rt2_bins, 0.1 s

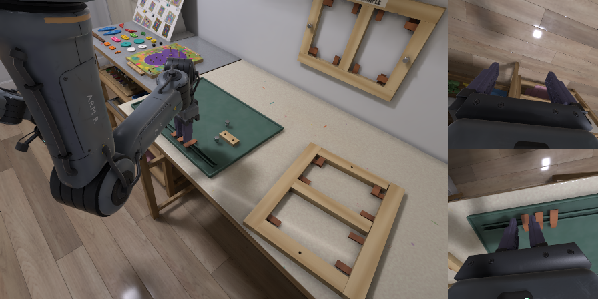R 328 -85 868, 0 0 -100, 9 100 0, 24. L 60 270 694, 0 0 -100, 0 100 0, 94. Base. Camera -62 -555 1395, 57 44 -69, 66 -75 6

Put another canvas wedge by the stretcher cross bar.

0 128 128 128 128 128 128 190 128 128 128 128 128 128 0 128 128 128
